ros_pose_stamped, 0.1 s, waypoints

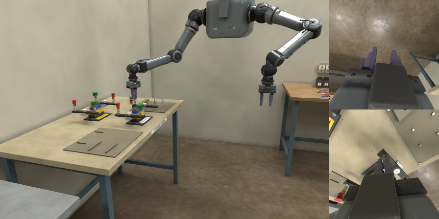R 521 -509 130, -1 0 -100, -97 26 0, 9. L 301 370 137, 0 0 -100, 30 -96 0, 41. Base. Camera 1864 683 544, -79 -54 -28, -56 83 -3
right_pose: {position: {x: 0.5212, y: -0.5094, z: 0.1298}, orientation: {x: 0.610, y: -0.793, z: -0.001, w: 0.003}}
right_gripper: {position: 0.0088}
left_pose: {position: {x: 0.3007, y: 0.3704, z: 0.1371}, orientation: {x: -0.989, y: -0.150, z: -0.002, w: 0.000}}
left_gripper: {position: 0.0411}
base: {forward: 0.0000, left: 0.0000, turn_left: 0.000}

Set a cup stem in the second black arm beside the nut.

right_pose: {position: {x: 0.5222, y: -0.5100, z: 0.1197}, orientation: {x: 0.610, y: -0.793, z: 0.000, w: 0.003}}
right_gripper: {position: 0.0001}
left_pose: {position: {x: 0.3008, y: 0.3705, z: 0.1370}, orientation: {x: -0.989, y: -0.147, z: 0.000, w: 0.003}}
base: {forward: 0.0002, left: -0.0008, turn_left: 0.000}
